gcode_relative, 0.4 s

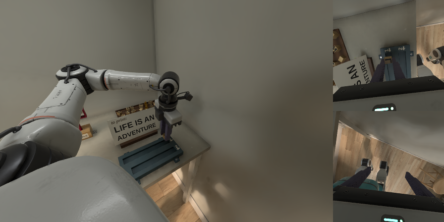R 273 -182 226, 0 0 -100, 0 -100 0, 128. L 387 329 74, 3 11 -99, -23 -97 -12, 27. Base. Head 45 34. Camera 132 63 455, 58 59 -56, 71 -70 0

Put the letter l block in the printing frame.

T2 G91 G1 X-0.9 Y0.5 Z-2.0 A0.0 B-0.2 C-0.3 S0.0
